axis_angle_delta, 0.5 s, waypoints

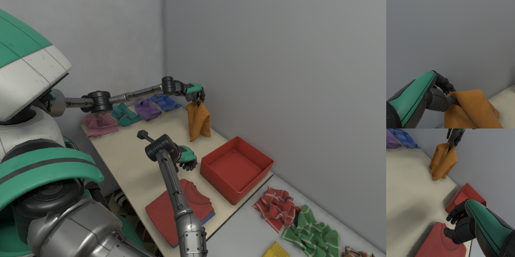R 402 -161 147, 0 0 -100, 99 16 0, 15, tips 15 32 124, 21 62 125, 4 62 125, -12 63 122, -28 64 109. L 702 56 223, 45 0 -89, -89 1 -45, 0, tips 15 -43 123, 22 -58 126, 4 -57 126, -12 -51 121, -28 -53 109. Base. Camera 110 -499 707, 55 54 -63, 74 -67 8

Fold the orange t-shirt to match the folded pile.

right position: 0.0 0.0 0.0; gripper: 1.5; thumb: 0.0 0.0 0.0; index: 0.0 0.0 0.0; middle: 0.0 0.0 0.0; ring: 0.0 0.0 0.0; little: 0.0 0.0 0.0
left position: -3.0 0.0 -3.9; rotation: -0.11 0.99 -0.12 1.3; gripper: 0.1; thumb: 0.2 -1.4 -0.6; index: -0.1 1.3 -0.5; middle: 0.0 0.6 -0.2; ring: 0.0 0.0 0.0; little: 0.0 0.0 0.0
base: 0.0 0.0 0.0
